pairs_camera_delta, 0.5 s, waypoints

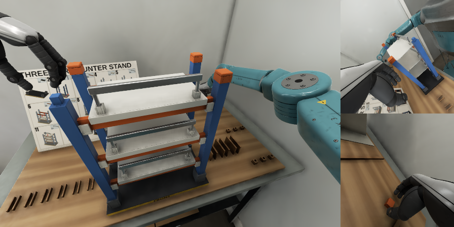R 148 -52 733, 0 79 62, -59 -50 64, 38, tips 15 20 124, 21 73 125, 4 73 125. L -267 -64 288, 2 79 61, -97 18 -19, 34, tips 15 -22 124, 21 -71 125, 4 -71 125. Base. Head -16 38. Camera 1280, 0 -79 -61

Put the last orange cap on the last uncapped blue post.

R: position x=-1 y=+17 z=+14 rotation rx=+0.0 ry=+1.2 rz=+0.9 thumb thumb_x=+0 thumb_y=+0 thumb_z=+0 middle middle_x=+0 middle_y=+0 middle_z=+0 | L: position x=+0 y=-1 z=+0 rotation rx=-0.2 ry=-0.5 rz=+0.2 grip=+1 thumb thumb_x=+1 thumb_y=+1 thumb_z=+1 index index_x=+0 index_y=+0 index_z=+0 middle middle_x=+0 middle_y=+0 middle_z=+0 | base forward=-1 left=+0 turn_left=+0.0
